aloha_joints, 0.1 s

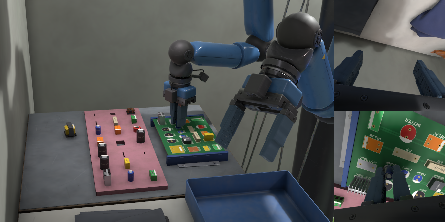R joints -1 -18 120 0 -102 -9, 318 -213 50, 0 0 -100, -16 99 0, 17. L joints 17 20 118 0 -94 -17, 606 379 315, 65 20 -73, -7 98 20, 94. Torso joints 735. Base. Camera 1129 908 700, -52 -75 -41, -83 55 3
[0.303, 0.343, 2.053, 0.003, -1.648, -0.304, 1.00, -0.010, -0.322, 2.100, 0.000, -1.782, -0.153, 0.19, 0.735, 0.000, 0.000, 0.000]

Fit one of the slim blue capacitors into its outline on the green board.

[0.303, 0.344, 2.053, 0.003, -1.648, -0.304, 1.00, -0.011, -0.321, 2.099, 0.000, -1.781, -0.153, 0.32, 0.735, 0.000, 0.000, 0.000]
